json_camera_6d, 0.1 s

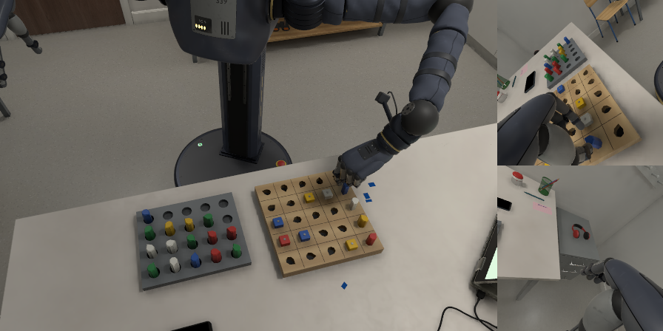R -477 -210 757, -1 63 78, -30 74 -60, 96, tips 15 -12 123, 21 106 124, 4 106 125, -13 107 122, -28 104 102. L 241 35 887, -2 63 78, 96 -20 19, 12, tips 15 -28 124, 15 -66 125, 7 -45 63, -10 -42 57, -22 -41 51. Camera 1526, 1 -63 -78
{"right": {"position": [-0.477, -0.210, 0.757], "rotation": [0.955, 0.238, -0.178, -0.297, 0.743, -0.600], "gripper": 0.096, "thumb": [0.015, -0.012, 0.123], "index": [0.021, 0.106, 0.124], "middle": [0.004, 0.106, 0.125], "ring": [-0.013, 0.107, 0.122], "little": [-0.028, 0.104, 0.102]}, "left": {"position": [0.241, 0.035, 0.887], "rotation": [-0.279, -0.749, 0.600, 0.960, -0.204, 0.193], "gripper": 0.012, "thumb": [0.015, -0.028, 0.124], "index": [0.015, -0.066, 0.125], "middle": [0.007, -0.045, 0.063], "ring": [-0.010, -0.042, 0.057], "little": [-0.022, -0.041, 0.051]}}

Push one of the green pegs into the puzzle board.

{"right": {"position": [-0.477, -0.210, 0.757], "rotation": [0.955, 0.237, -0.178, -0.297, 0.743, -0.600], "gripper": 0.096, "thumb": [0.015, -0.012, 0.123], "index": [0.021, 0.106, 0.124], "middle": [0.004, 0.106, 0.125], "ring": [-0.013, 0.107, 0.122], "little": [-0.028, 0.104, 0.102]}, "left": {"position": [0.211, 0.040, 0.863], "rotation": [-0.229, -0.763, 0.604, 0.973, -0.171, 0.153], "gripper": 0.018, "thumb": [0.015, -0.024, 0.124], "index": [0.016, -0.071, 0.125], "middle": [0.006, -0.043, 0.070], "ring": [-0.010, -0.041, 0.063], "little": [-0.021, -0.039, 0.056]}}
